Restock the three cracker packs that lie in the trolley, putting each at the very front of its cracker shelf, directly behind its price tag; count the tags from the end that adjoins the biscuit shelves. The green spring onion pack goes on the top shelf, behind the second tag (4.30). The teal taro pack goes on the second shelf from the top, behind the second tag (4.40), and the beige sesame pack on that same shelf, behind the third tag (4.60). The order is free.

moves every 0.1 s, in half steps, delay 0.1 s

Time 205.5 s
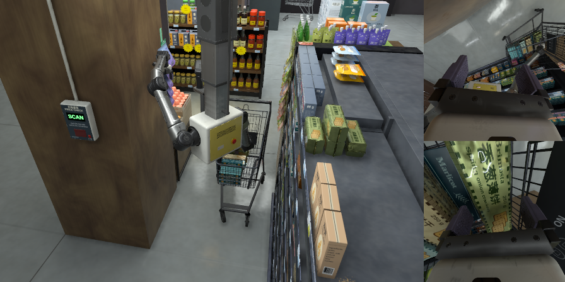C534 R558910834506594533517466593094e566835744 L416712767500600500576500565094e415688689

R501530502502500499500
R502526501
R502516499
R500506500
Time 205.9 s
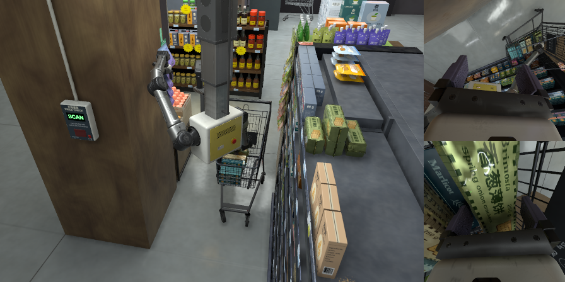C534 R558916835506594534517465592094e563834747 L415712767500600500576500565094e415688689

hold
R500500500499502498460
R500500500500502500460
R498500501500500500460
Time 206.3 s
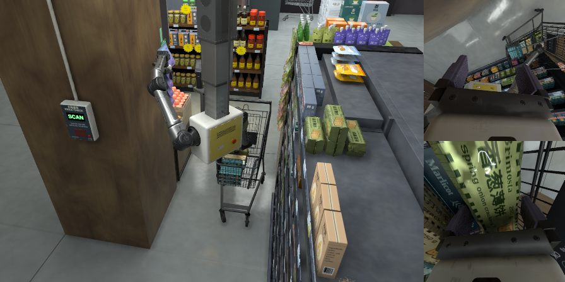C534 R558917835507594534517465592094e562834748 L416712767500600500576500565094e415688689

R500500500500500500460
R500500500500500500466
hold
hold
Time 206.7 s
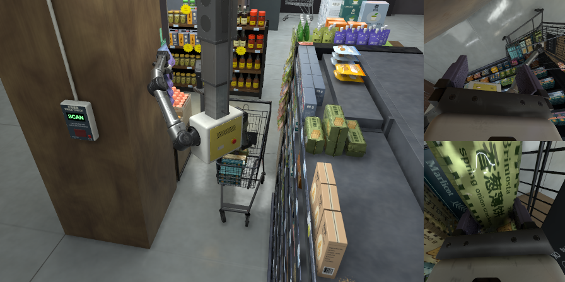C534 R558917835507594534517465592061e562834748 L415712767500600500576500565094e415688689

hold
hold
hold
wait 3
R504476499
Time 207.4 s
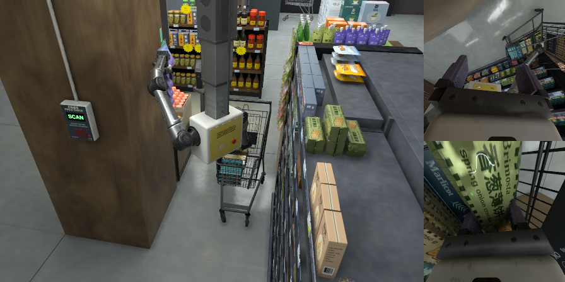C534 R558917835506594534517465592050e562834748 L415712767500600500576500565094e415688689

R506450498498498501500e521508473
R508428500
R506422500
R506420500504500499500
